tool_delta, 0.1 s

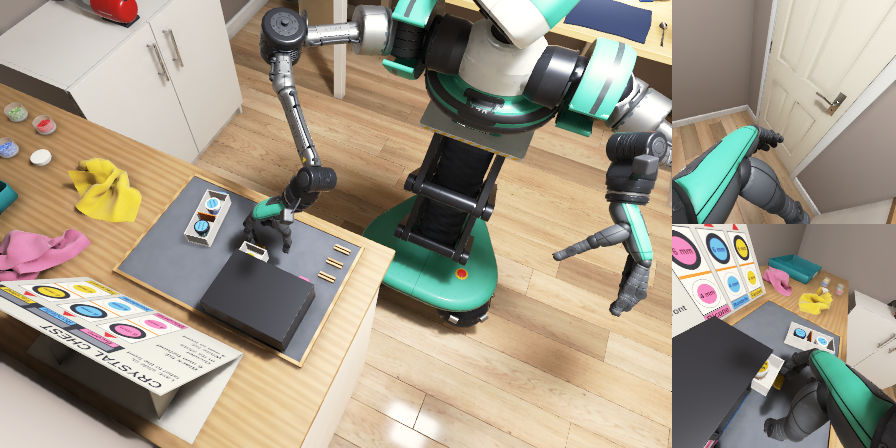R -152 911 515, -5 95 -31, -94 6 34, 65, tips 15 6 124, 23 87 125, 6 87 125, -10 40 66, -22 39 59. L 408 681 314, -63 65 -42, -66 -17 73, 96, tips 15 12 123, 21 -106 124, 4 -106 125, -13 -107 122, -28 -104 102. Base. Camera 976, 0 85 53, 100 0 0

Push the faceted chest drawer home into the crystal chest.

R518502505500500500501t500499500i500500500m500500500r500500500l500500500 L500499501 B500500500
